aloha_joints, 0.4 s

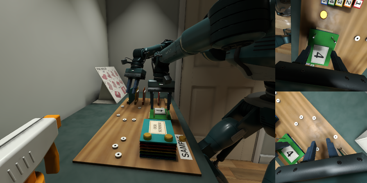R joints 97 62 -108 105 -89 56 0, 500 -261 751, 28 25 -93, 67 -74 0, 31. L joints 85 -8 -100 79 87 -79 -20, 385 -129 702, 0 -1 -100, 95 -31 0, 61. Torso joints 218. Base. Camera 578 390 887, -17 -96 -21, -98 17 0
[1.489, -0.139, -1.749, 1.379, 1.524, -1.384, -0.357, 0.55, 1.697, 1.088, -1.887, 1.828, -1.561, 0.971, -0.008, 0.28, 0.218, 0.000, 0.000, 0.000]

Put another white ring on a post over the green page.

[1.605, -0.064, -1.709, 1.412, 1.587, -1.476, -0.491, 0.29, 1.693, 1.076, -1.886, 1.824, -1.565, 0.969, 0.003, 0.28, 0.218, 0.000, 0.000, 0.000]
